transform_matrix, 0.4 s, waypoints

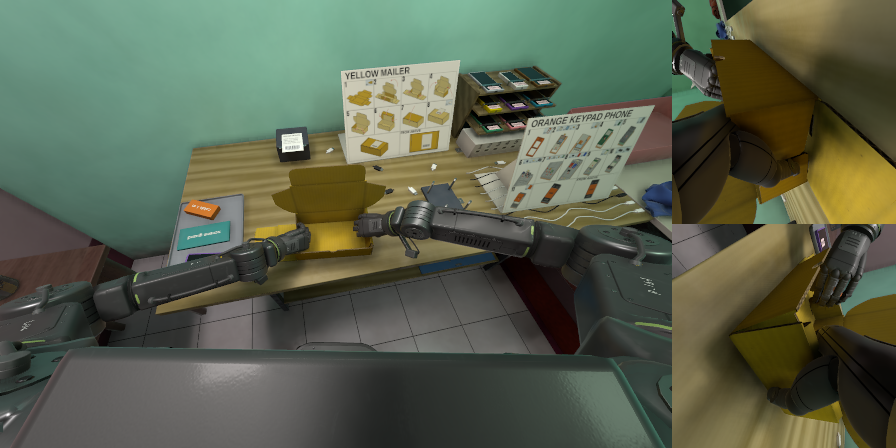R 470 -88 25, 47 -2 -88, -4 100 -5, 11, tips 13 29 104, 18 53 105, 3 53 105, -10 54 102, -24 51 92. L 457 116 26, 79 10 -60, -8 100 6, 0, tips 13 -32 105, 17 -42 105, 3 -42 105, -10 -40 102, -23 -39 91. Base. Head 1 57. Camera 123 1 608, 54 1 -84, 1 -100 0
right matrix: -0.883 -0.045 0.468 0.470 -0.063 0.998 -0.024 -0.088 -0.466 -0.051 -0.883 0.025; gripper: 0.011; thumb: 0.013 0.029 0.104; index: 0.018 0.053 0.105; middle: 0.003 0.053 0.105; ring: -0.010 0.054 0.102; little: -0.024 0.051 0.092
left matrix: -0.605 -0.079 0.792 0.457 -0.001 0.995 0.099 0.116 -0.796 0.059 -0.602 0.026; gripper: 0.000; thumb: 0.013 -0.032 0.105; index: 0.017 -0.042 0.105; middle: 0.003 -0.042 0.105; ring: -0.010 -0.040 0.102; little: -0.023 -0.039 0.091
base: 0.000 0.000 0.000
head: 0.015 0.997

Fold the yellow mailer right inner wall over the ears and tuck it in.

right matrix: -0.868 -0.078 0.491 0.470 -0.094 0.996 -0.007 -0.088 -0.488 -0.052 -0.871 0.022; gripper: 0.000; thumb: 0.015 0.054 0.093; index: 0.017 0.041 0.100; middle: 0.003 0.044 0.103; ring: -0.010 0.052 0.102; little: -0.023 0.049 0.092
left matrix: -0.605 -0.076 0.792 0.457 0.002 0.995 0.097 0.116 -0.796 0.060 -0.602 0.026; thumb: 0.015 -0.059 0.092; index: 0.015 -0.019 0.093; middle: 0.003 -0.041 0.105; ring: -0.010 -0.039 0.101; little: -0.024 -0.039 0.091
head: 0.013 0.997
